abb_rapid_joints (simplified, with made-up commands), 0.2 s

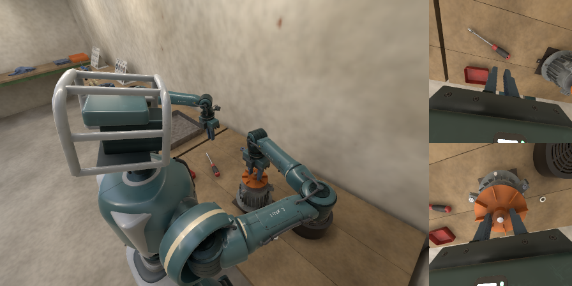R joints 88 22 -88 96 -91 91 -106, 446 -40 208, 0 1 -100, 0 -100 -1, 39. L joints 122 53 -124 103 -73 78 -136, 457 276 255, 1 -1 -100, 1 -100 1, 15. Torso joints 443. Base. Camera -29 -423 869, 46 64 -61, 76 -64 -10
T_ROB_R: MoveAbsJ [88.3,21.8,-88.1,96.0,-91.1,90.6,-105.7], v10, fine, tool0;
T_ROB_R: g_MoveTo 38.8;
T_ROB_L: MoveAbsJ [122.4,52.7,-124.2,103.4,-73.2,77.9,-136.3], v10, fine, tool0;
T_ROB_L: g_MoveTo 14.7;
Set_torso [442.6];
Set_base [0.0,0.0,0.0];

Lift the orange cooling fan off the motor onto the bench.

T_ROB_R: MoveAbsJ [88.3,21.9,-88.1,96.0,-91.1,90.7,-105.7], v10, fine, tool0;
T_ROB_R: g_MoveTo 0.8;
